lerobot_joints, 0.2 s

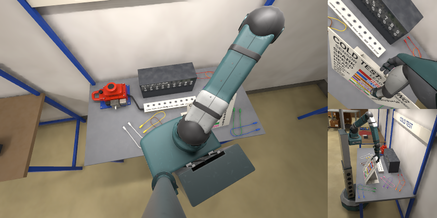R joints 61 45 118 18 -49, 229 -331 253, -59 13 -80, 78 -16 -60, 56, tips 15 12 124, 21 82 125, 4 82 125. Torso joints 957. Base. Head -25 66. Camera -6 148 1046, 37 -17 -91, -43 -90 0
{"j1.pos": 60.5, "j2.pos": 44.8, "j3.pos": 118.0, "j4.pos": 17.5, "j5.pos": -48.8, "grip.pos": 58, "thumb_x.pos": 15.0, "thumb_y.pos": 11.7, "thumb_z.pos": 124.4, "index_x.pos": 21.1, "index_y.pos": 82.2, "index_z.pos": 125.1, "middle_x.pos": 3.7, "middle_y.pos": 82.2, "middle_z.pos": 125.1, "t1.pos": 957.3, "forward.pos": 0.0, "left.pos": 0.0, "turn_left.pos": 0.0, "pan.pos": -25.3, "tilt.pos": 66.0}

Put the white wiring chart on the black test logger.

{"j1.pos": 61.3, "j2.pos": 47.4, "j3.pos": 118.0, "j4.pos": 15.0, "j5.pos": -49.1, "grip.pos": 58, "thumb_x.pos": 15.3, "thumb_y.pos": 11.3, "thumb_z.pos": 124.2, "index_x.pos": 21.1, "index_y.pos": 82.3, "index_z.pos": 125.0, "middle_x.pos": 3.7, "middle_y.pos": 82.2, "middle_z.pos": 125.1, "t1.pos": 957.3, "forward.pos": 0.1, "left.pos": 0.0, "turn_left.pos": 0.0, "pan.pos": -25.3, "tilt.pos": 66.0}
